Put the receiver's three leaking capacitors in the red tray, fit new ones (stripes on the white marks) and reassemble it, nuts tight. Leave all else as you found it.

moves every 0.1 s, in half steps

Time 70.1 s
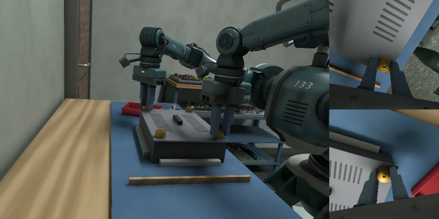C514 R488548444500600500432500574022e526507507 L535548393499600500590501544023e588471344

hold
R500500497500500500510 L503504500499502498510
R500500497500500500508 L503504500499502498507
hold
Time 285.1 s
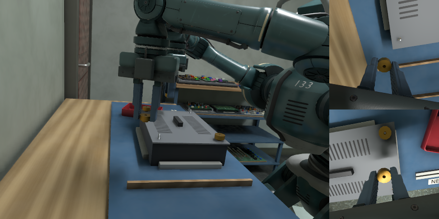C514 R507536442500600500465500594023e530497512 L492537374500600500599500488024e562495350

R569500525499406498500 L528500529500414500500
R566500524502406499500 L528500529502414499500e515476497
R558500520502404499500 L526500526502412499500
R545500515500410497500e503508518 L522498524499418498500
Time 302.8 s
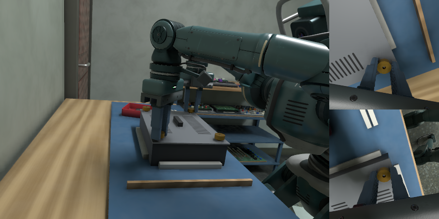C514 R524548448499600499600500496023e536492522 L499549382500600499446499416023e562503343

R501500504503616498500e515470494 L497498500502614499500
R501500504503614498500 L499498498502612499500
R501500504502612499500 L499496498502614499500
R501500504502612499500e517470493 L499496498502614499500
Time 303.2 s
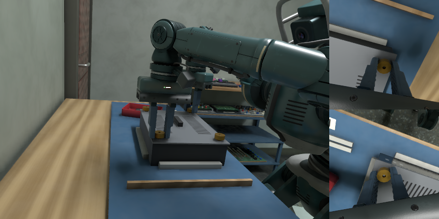C514 R524548448500600499562500422023e539486521 L499550382499600500401499485023e562506342

R502500503502614499500 L497496500502612499500
R502500503502614499500 L497496500500612500500
R502500503502614499500e522468489 L497496500500614500500e498502504
R502500503502614499500 L499496498500614500500
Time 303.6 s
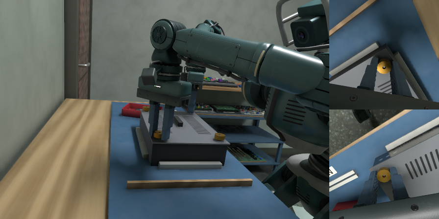C514 R524548448500600499482499402023e543480519 L499550382500600500423500564023e561508342

R502500503502612499500 L499496498500614500500
R502500503502612499500 L497496500500612500500
R501500504502614499500e529464479 L497496500500612500500
R501500504502612499500 L497496500500614500500
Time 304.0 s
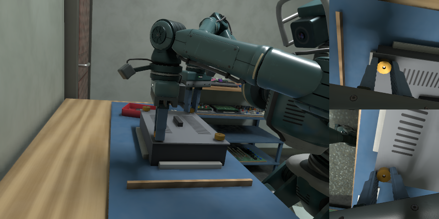C514 R524548448499600499414499449023e549473516 L499550382500600500498500600023e561510342

R500500503502588499500 L499496498500588500500
R500500503502544499500 L499496498500544500500
hold
hold
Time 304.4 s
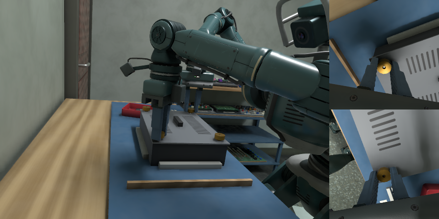C514 R525548448499600499401499486023e552469514 L499550382500600500538500593023e560511342

R500500503502500499510 L499496498500498500510
R500500503502500499507 L499496498500498500507
hold
hold
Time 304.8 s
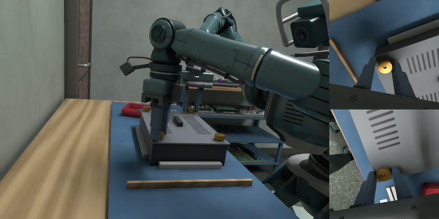C514 R524548448500600500401500486030e552469514 L499549382500600500537500593030e560510342

R500500500500490500507 L498500501500492500507
R502500499500452500500 L498500501500454500500
R502502499500410500500 L500500500500410500500e503488500
R500502500500390500500 L500500500500390500500
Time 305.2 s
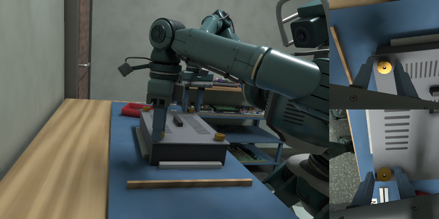C514 R525548448500600500412499453037e549472516 L499549382500600500504500600037e561509342

R500500500499388498500 L500500500500388500500
R500498500499388498500e476530515 L501500502500388500500
R500500500500388500500 L500500500500386500500
R500500500500386500500 L500500500500384500500
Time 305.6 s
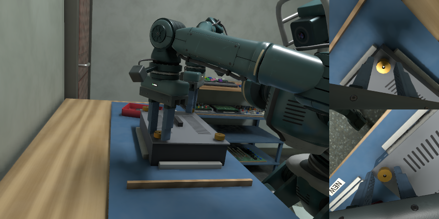C514 R525548448500600500477500403037e543479519 L499549382500600500427500569037e561508342

R500500500500386500500 L500500500500388500500
R500500500500386500500e483528510 L500500500500386500500
R500500500499386498500 L503500500500386500500
R500500500499386498500 L500500500500386500500e504486502
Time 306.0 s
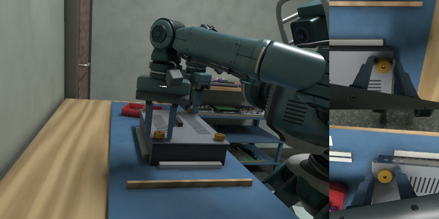C514 R525548448500600500558500418037e539486521 L499549382500600500400500491037e561506342

R500500500500386500500 L500500500500386500500
R502500499500386500500e488522504 L500500500500386500500
R500500500499386498500 L500502500500386500500
R500500500499386498500 L500500500500386500500
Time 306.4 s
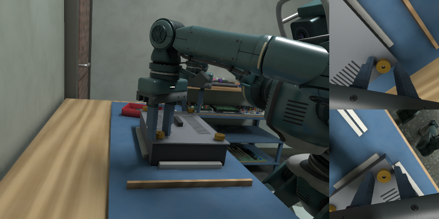C514 R525548448500600500599500489037e536492522 L499549382500600500440500420037e562504343

R500500500500386500500e488522501 L500500500500384500500
R500500500500386500500 L500500500500386500500
R499500498499386498500 L500500500500388500500e505482504
R500502500499386498500 L500500500500386500500
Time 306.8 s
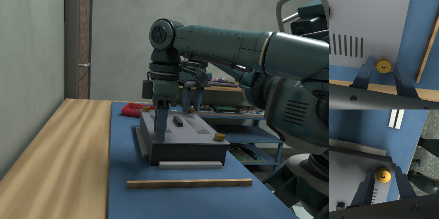C514 R524548448500600500574500568037e533497522 L499549382500600500521500402037e563501343

R500500500500386500500e491520501 L501500502500384500500
R500500500500386500500 L500500500500386500500
R502500499499386498500 L500500500500388500500
R500500500499386498500e493520500 L500500500499386498500
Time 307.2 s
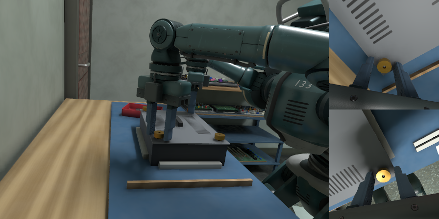C514 R525548448500600500497500600037e531503522 L499549382500600500588500452037e564498344

R500500500500388500500 L500500500499386498500
R500500500500388500500 L500500500500386500500
R500502500500386500500e493518497 L502500499500386500500
R500500500500386500500 L502500499499388498500
